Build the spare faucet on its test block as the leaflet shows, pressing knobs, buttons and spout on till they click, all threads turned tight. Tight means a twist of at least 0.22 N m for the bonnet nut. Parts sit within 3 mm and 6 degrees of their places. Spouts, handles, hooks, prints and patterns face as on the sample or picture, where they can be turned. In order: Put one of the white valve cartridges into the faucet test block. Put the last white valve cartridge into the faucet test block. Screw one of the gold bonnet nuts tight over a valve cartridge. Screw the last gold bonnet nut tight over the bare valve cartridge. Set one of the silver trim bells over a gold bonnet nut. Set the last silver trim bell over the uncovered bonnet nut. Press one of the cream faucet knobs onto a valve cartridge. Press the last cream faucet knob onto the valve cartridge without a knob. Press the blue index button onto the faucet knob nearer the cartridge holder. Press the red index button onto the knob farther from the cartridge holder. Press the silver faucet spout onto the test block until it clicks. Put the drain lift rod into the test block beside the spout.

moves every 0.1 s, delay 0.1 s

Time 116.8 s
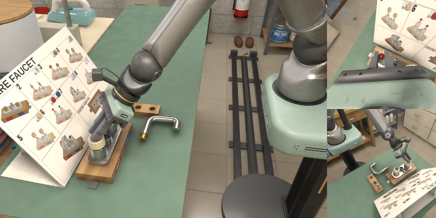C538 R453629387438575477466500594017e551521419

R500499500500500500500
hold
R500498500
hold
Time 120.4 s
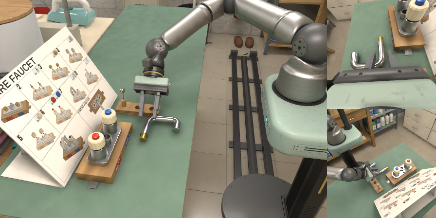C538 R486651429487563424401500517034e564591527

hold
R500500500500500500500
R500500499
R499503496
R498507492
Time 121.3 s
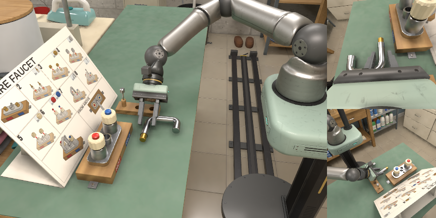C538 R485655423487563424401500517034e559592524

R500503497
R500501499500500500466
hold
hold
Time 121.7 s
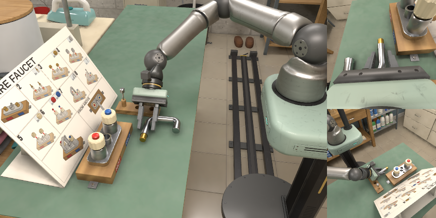C538 R485657422487563424401500517022e558592523

hold
R500499500
R500491500
R500481500501500500500e502490501
R499470501509500499500e494458492
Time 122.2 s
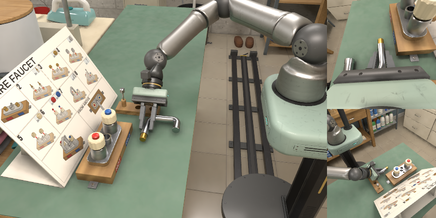C538 R485654422487563424402500517022e558590523

R499461502519500497500e487422478
R498456500527500495500e483406460
R494456499531500495500
R488457494534500494500
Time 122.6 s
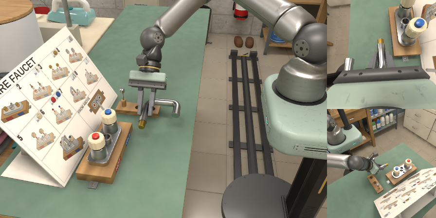C538 R484637422491584447402500517022e552554508

R484459488537500494500e474440419
R478469482537500494500e465469417
R473479477535500494500e460492415
R470490475534500495500e459510413
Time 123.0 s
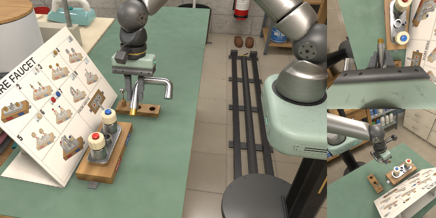C538 R478622417499600491401500517022e542538482

R470498473533500495500
R471505473532500495500
R472514474530499496500
R479520479526499496500
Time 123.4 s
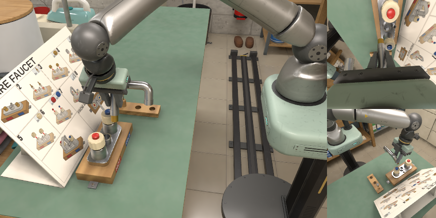C538 R463620405508590543402500518022e523552435

R488522489518500497500
R496518497511500499500
R499510501
hold
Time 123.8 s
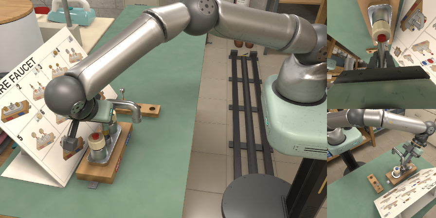C538 R459628400511577563402499517022e520564420

hold
R500500501500500499500
hold
R500500500
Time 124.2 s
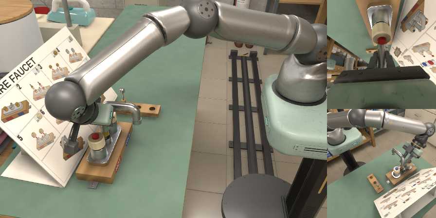C538 R459628400511577563402500517022e520565420

R500502499
R500505499
R501509500
R501511500
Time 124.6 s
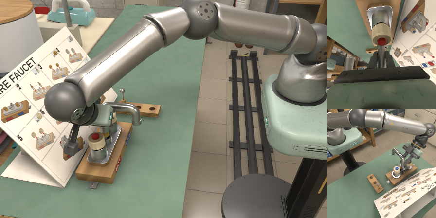C538 R459630400511577563402500517022e520566420

R500513500
R500515500499500500500
R500517500497500501500
R500516499496500501500
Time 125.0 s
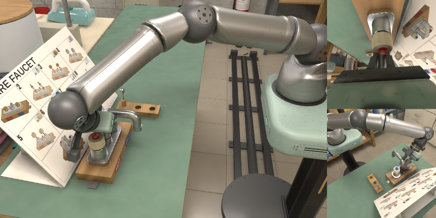C538 R459635400511577563402500518022e519567420

R500520499
R500520499496499499500
R500518499
R500513500498500499500
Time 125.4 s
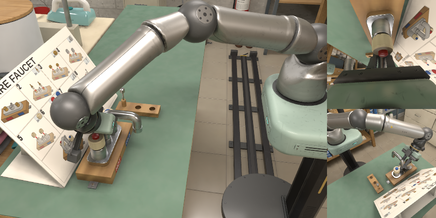C538 R459636400510578562402498518022e519567421

R500508500499500498500
R500503500500500498500
R500501500501500498500
R500500500
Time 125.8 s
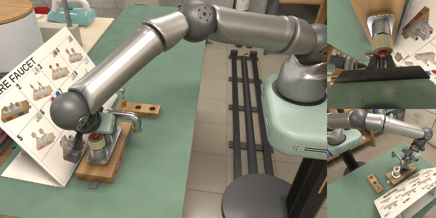C538 R459636400510578562402499518022e519567421

hold
hold
R500500500500500500500
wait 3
R500500500500500500510
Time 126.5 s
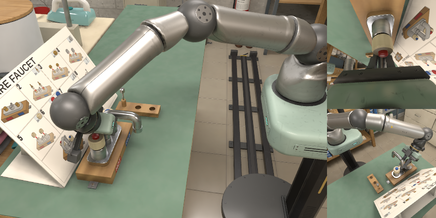C538 R459636400510578562402499518022e519567421

R500500500500500500507
hold
hold
R500499499
R499492494501500499500
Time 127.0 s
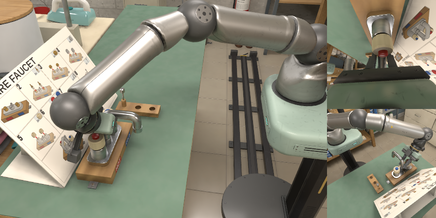C538 R459636400510578562402499518029e519567421

R498483488
R497472482499502503500
R497461481497504507500
R500453488495507513500
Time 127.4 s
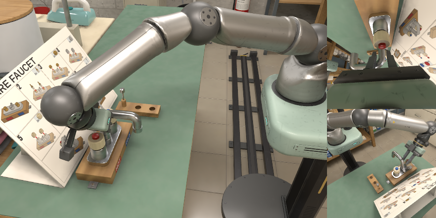C538 R458624393509579561402495521029e522565414

R502453499492511517500
R508463520490514519500e515446547
R513477536489515520500e521442562
R515489546488516521500e529445564
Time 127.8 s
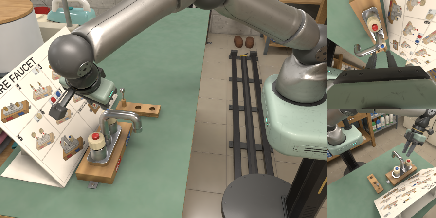C538 R461608401495587549413472541029e529542432

R516497547486517521500
R516501548485517520500
R516501548484518519500
R516501547482518517500
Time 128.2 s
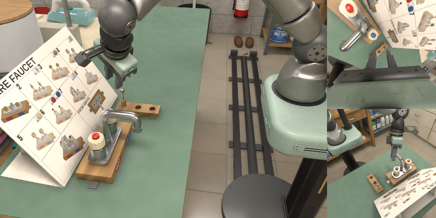C538 R468607421477591533439460568029e548521454

R515502547481518516500e549471531
R513506546481518516500e545477525
R508515544481517515500
R500527538481516513500
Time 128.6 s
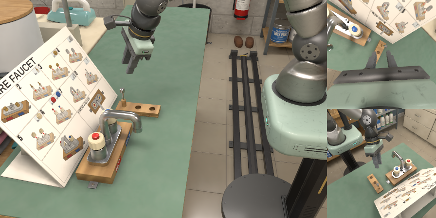C538 R474610442461591516470471591029e567511464

R493537529481515511500
R486542517482513510500
R485540508485511508500
R487531502489508505500
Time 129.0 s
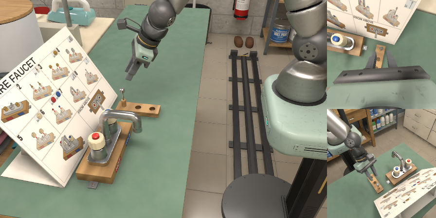C538 R469628451449586502493494600029e562514467

R491520499493504503500e484507487
R496509499497502502500e492503491
hold
hold
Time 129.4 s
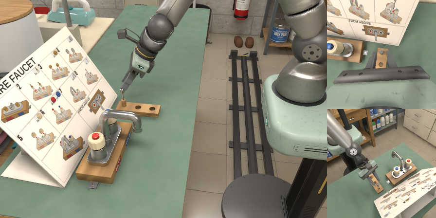C538 R467633451446584498497500600029e558516463

hold
R497504500
R494509500
R492513499
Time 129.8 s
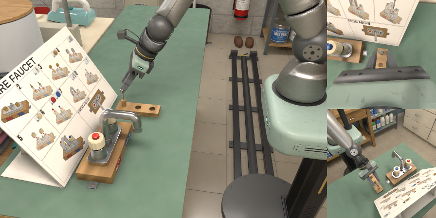C538 R466635451446584499497500600029e555517462

R492513500
R493510500
R495506500
R498503500
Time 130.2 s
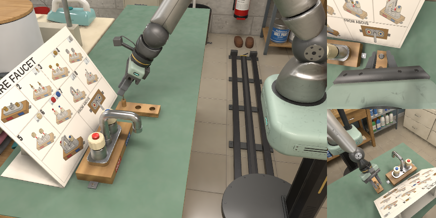C538 R463639451446584499497500600029e551520461

hold
R500500500
R500500500500500500471
hold
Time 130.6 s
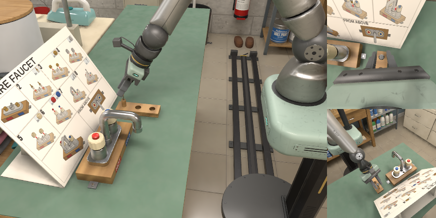C538 R462640451446584499497500600015e551520461

hold
hold
R500498500
R500490500e506495497
R500480500e512493508
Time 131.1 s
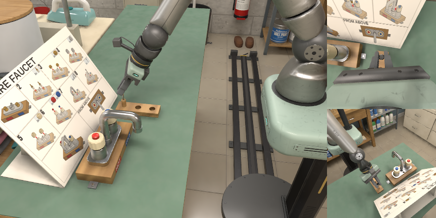C538 R462639451446584499497500600014e552519461

R500469499e520492523
R500459499500501500500e525491526
R498452492500502500500
R495452483500504500500
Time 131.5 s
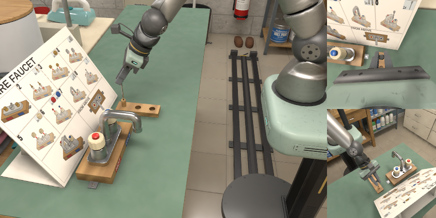C538 R462624450446584500499500600014e562515469

R492461470500505500500
R489472459500505500500
R488484452500505500500
R487493449500505500500e481506475
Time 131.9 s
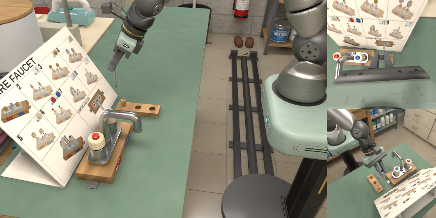C538 R458608436447585503506500600014e561513460

R486499447500506500500e476510475
R486503448500506500500e475513474
R488507450500505501500e476514473
R490511456500504501500
